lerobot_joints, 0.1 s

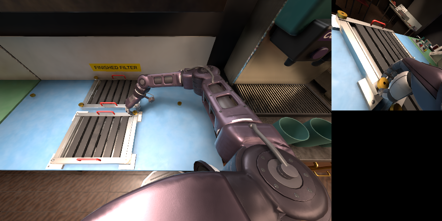R joints 78 24 -101 76 117 -47 -58, 501 21 50, -2 2 -100, -8 100 2, 18, tips 12 24 104, 21 56 105, 5 54 105, -9 35 47, -18 35 43. Torso joints 664. Base. Head -20 56. Camera 118 -26 573, 53 -19 -83, -34 -94 0
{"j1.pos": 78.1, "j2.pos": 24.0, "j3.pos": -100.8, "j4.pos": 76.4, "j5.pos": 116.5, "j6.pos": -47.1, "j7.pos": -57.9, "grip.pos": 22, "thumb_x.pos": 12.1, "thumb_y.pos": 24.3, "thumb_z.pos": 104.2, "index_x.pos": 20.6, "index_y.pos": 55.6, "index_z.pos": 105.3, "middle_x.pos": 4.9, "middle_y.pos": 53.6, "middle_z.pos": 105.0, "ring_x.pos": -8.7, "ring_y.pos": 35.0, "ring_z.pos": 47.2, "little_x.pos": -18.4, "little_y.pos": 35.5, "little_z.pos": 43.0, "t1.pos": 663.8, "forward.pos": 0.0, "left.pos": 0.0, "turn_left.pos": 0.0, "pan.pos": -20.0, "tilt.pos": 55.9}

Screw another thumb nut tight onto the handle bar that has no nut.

{"j1.pos": 78.4, "j2.pos": 24.8, "j3.pos": -102.2, "j4.pos": 78.2, "j5.pos": 115.1, "j6.pos": -43.8, "j7.pos": -53.6, "grip.pos": 4, "thumb_x.pos": 14.4, "thumb_y.pos": 40.8, "thumb_z.pos": 98.1, "index_x.pos": 19.1, "index_y.pos": 46.1, "index_z.pos": 102.2, "middle_x.pos": 4.8, "middle_y.pos": 46.1, "middle_z.pos": 102.1, "ring_x.pos": -8.8, "ring_y.pos": 35.1, "ring_z.pos": 46.9, "little_x.pos": -18.1, "little_y.pos": 35.5, "little_z.pos": 43.0, "t1.pos": 664.4, "forward.pos": 0.1, "left.pos": 0.0, "turn_left.pos": 0.0, "pan.pos": -19.9, "tilt.pos": 55.9}
